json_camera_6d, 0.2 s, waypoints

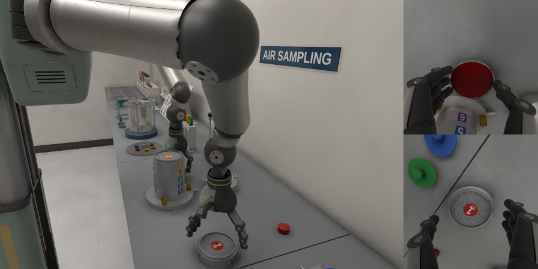R 41 261 685, -1 95 32, -90 -14 42, 124, tips 0 -72 145, 23 70 147, 0 70 146, -23 70 147. L -107 142 1075, -4 95 32, 99 -1 14, 82, tips 0 52 145, 23 -42 147, 0 -47 147, -23 -42 147. Base. Camera 527, 2 -95 -32
{"right": {"position": [0.041, 0.261, 0.685], "rotation": [-0.440, 0.283, -0.853, -0.898, -0.145, 0.415], "gripper": 0.124, "thumb": [0.000, -0.072, 0.145], "index": [0.023, 0.070, 0.147], "middle": [0.000, 0.070, 0.146], "ring": [-0.023, 0.070, 0.147]}, "left": {"position": [-0.107, 0.142, 1.075], "rotation": [-0.138, -0.318, 0.938, 0.990, -0.006, 0.143], "gripper": 0.082, "thumb": [0.000, 0.052, 0.145], "index": [0.023, -0.042, 0.147], "middle": [0.000, -0.047, 0.147], "ring": [-0.023, -0.042, 0.147]}, "base": [0.000, 0.000, 0.000]}

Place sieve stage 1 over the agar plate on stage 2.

{"right": {"position": [0.041, 0.261, 0.685], "rotation": [-0.440, 0.283, -0.852, -0.898, -0.145, 0.415], "gripper": 0.123, "thumb": [0.000, -0.072, 0.145], "index": [0.023, 0.070, 0.147], "middle": [0.000, 0.070, 0.146], "ring": [-0.023, 0.069, 0.147]}, "left": {"position": [-0.105, 0.099, 1.060], "rotation": [-0.137, -0.318, 0.938, 0.990, -0.004, 0.144], "gripper": 0.067, "thumb": [0.000, 0.040, 0.145], "index": [0.023, -0.037, 0.147], "middle": [0.000, -0.038, 0.147], "ring": [-0.023, -0.037, 0.146]}, "base": [0.000, 0.000, 0.000]}
